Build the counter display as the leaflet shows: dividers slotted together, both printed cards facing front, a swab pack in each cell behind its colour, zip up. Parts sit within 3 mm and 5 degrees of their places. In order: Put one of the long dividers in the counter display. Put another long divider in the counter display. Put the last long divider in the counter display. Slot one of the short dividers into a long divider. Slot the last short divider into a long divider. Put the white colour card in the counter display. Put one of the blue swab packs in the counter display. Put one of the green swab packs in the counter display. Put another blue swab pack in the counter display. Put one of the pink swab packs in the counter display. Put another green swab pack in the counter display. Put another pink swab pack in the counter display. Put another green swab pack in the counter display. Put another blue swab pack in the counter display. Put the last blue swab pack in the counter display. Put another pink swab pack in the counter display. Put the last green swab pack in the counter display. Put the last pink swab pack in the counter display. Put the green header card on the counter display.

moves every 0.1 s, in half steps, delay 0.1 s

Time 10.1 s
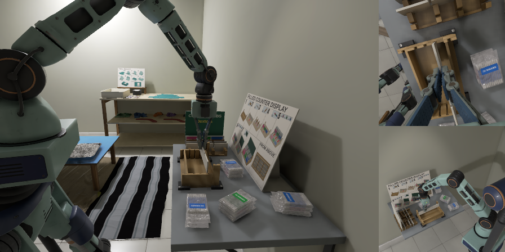C517 R513576436500600499600500509003e458447401

R500532500
R500544500
R500544500
R500534500
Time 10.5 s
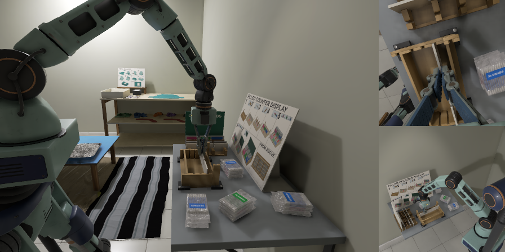C517 R513584436500600499600500509003e461451404

R500518500
R500506500
hold
hold
R500502500500500500510
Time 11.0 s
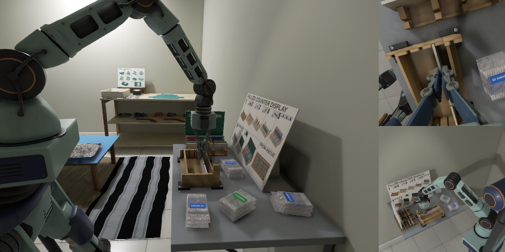C517 R513586436500600499600500509003e462453404

R500502500500500500504
hold
hold
R500488500
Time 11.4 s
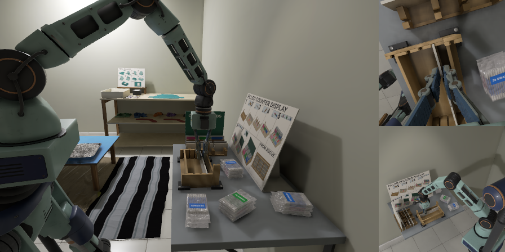C517 R513587436500600499600500509010e462453404

R500464500
R496448505500484500503
R490442511500456500500
R486446523500436500500
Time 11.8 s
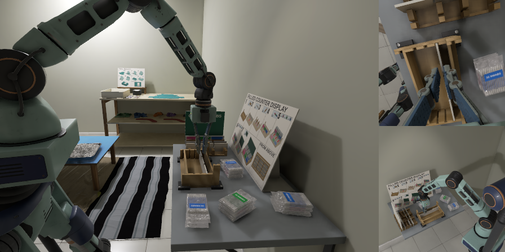C517 R512577438500600499597500524013e459447401

R487452535500430500500e497484481
R487464546500428500500
R489476557500428500500
R490492566498428501500
